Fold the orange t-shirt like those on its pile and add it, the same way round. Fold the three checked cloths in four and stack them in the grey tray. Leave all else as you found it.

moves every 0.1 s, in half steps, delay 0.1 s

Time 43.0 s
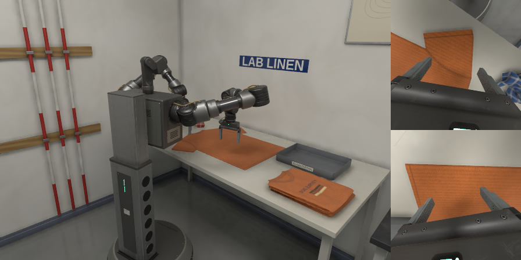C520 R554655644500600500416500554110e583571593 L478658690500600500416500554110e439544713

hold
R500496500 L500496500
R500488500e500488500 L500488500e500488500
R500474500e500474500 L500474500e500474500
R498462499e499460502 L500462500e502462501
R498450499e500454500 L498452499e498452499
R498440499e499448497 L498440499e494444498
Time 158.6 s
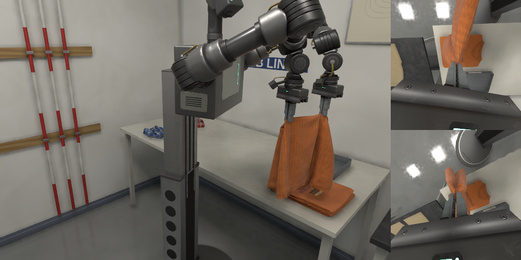C520 R595576498499600500448500586005e582484444 L638576524499600500449499586003e636484584

B529502566
B525501556
B520501544
R492498497501500498500 B514500529
L493496495 B507500516
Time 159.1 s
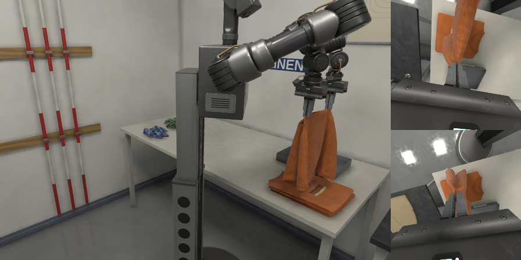C520 R616576512499600499432500574005e611484455 L652577546499600500432499574003e638484603

L494496493
hold
hold
hold
hold
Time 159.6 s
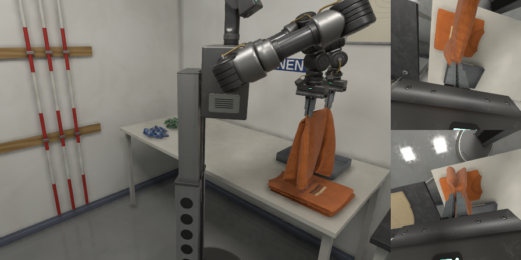C520 R616576512500600500431500573005e611484455 L652576547500600500431499573003e638484603

hold
hold
hold
hold
hold
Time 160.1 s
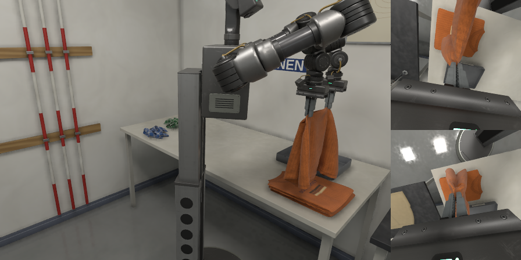C520 R617576513500600500431500573005e611484455 L653576547499600500431499573003e638484603

hold
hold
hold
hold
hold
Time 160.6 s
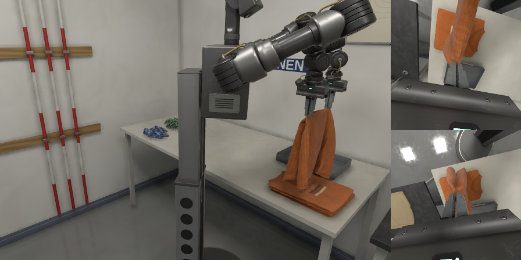C520 R617576513500600500431500573005e611484455 L653576547499600500431499573003e638484603

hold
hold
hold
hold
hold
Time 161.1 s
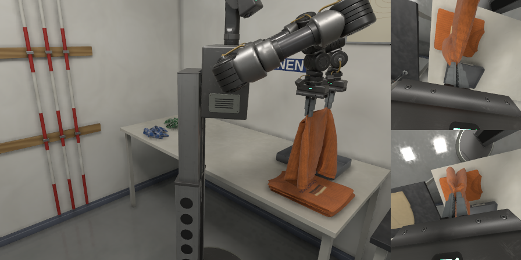C520 R617576513500600500431500573005e611484455 L652576547499600500431499573003e638484603

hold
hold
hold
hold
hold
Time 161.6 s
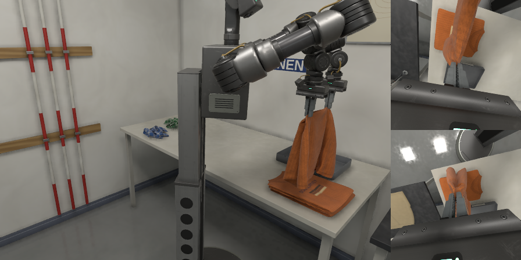C520 R616576513500600500431500573005e611484455 L652576547499600500431499573003e638484603

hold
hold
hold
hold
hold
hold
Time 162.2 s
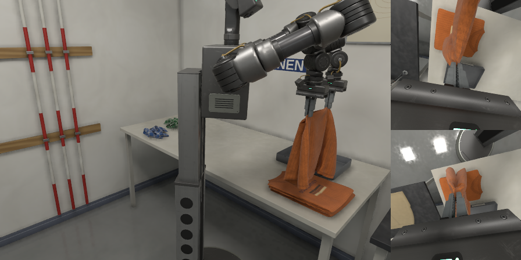C520 R616576513500600500431500573005e611484455 L652576547499600500431499573003e638484603

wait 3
R498500506 L498500506
R495500513501500503500 L495500513502500501500
R492500529505500504500 L492500529505500504500
R487498542506500507500 L489498543506500507500
R484498556508500507500 L484498556508500507500
R478498565510500508500 L481498563509500510500
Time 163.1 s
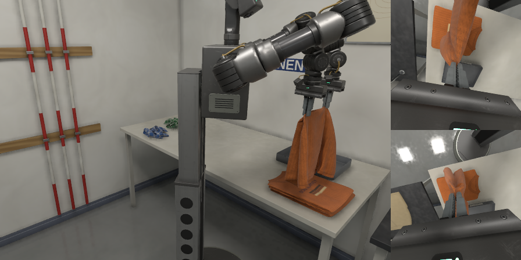C520 R615576518497600502431496573005e613486459 L651576553497600503431496573003e637484608

R475500568511500510500 L477500568511500510500
R473500567511500510500 L476500566511500510500
R474500565511500510500 L472500564512500509500
R470500564512500509500 L473498562512500509500
R469498561512500509500e506512530 L469498561511500510500
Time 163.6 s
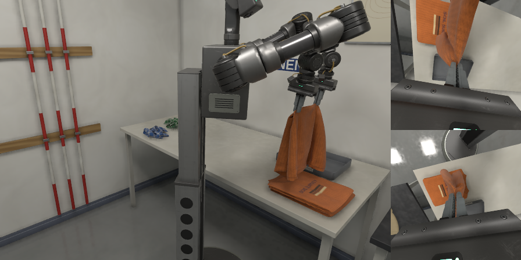C520 R610576534489599511432485572005e616490468 L646576568490599511432485572003e635483616

R466498558511500510500 L468500559511500510500
R464498557511500510500 L464500557511500510500
R462500556513500511500 L462500556511500510500e489492524
R461502554513500511500 L461502554513500511500e486482514
R459506553514500514500 L461504554512500513500e485478505
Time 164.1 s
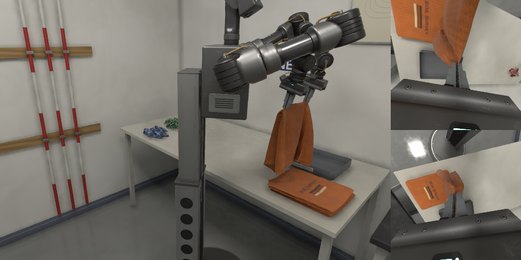C520 R603576547482597519434474570005e617493473 L639576581483597519434474570003e634483621

R457508553514500514500 L459508553514500514500e490486505
R459510553514500514500 L457508553514500514500
R457512554514500514500 L457512553514500514500
R457514553514500514500 L457514553514500514500
R459514547513500511500 L461516548513500511500
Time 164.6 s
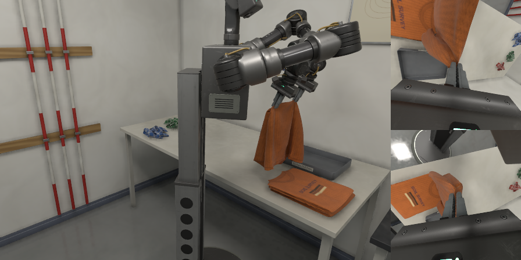C520 R592579561471591530438459566005e620504480 L628578595472591530438459567003e632481625

R466512541511500510500 L466514541511500510500
R473508526508500507500 L473508526508500507500
R483506517 L481504517
R491504507504500501500 L491502507504500501500
L497500503
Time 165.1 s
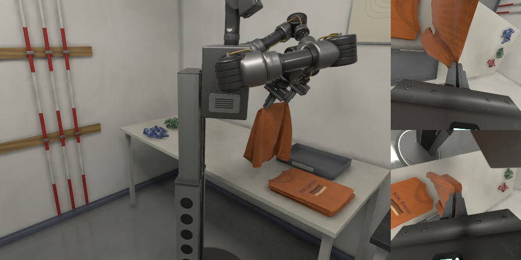C520 R586581569466587536440451563005e622510483 L622581603467587536440451564003e633484626

R498500499
hold
hold
hold
hold
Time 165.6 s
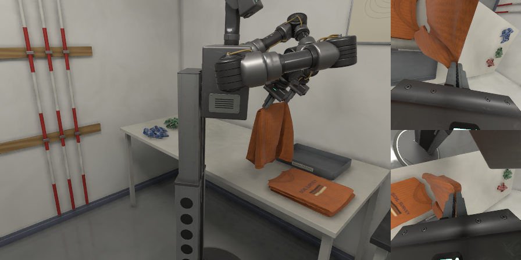C520 R586581569466587537440450563005e622511483 L622581603466587537441450563003e633484626

hold
hold
hold
hold
hold
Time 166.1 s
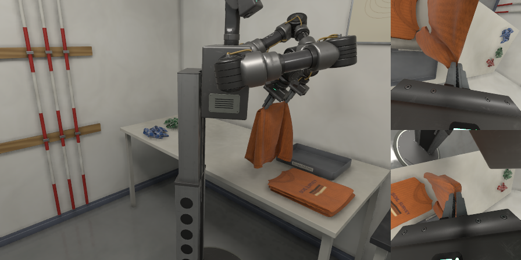C520 R586581569466587537440450563005e622511483 L622581603466587537440450563003e633484626

hold
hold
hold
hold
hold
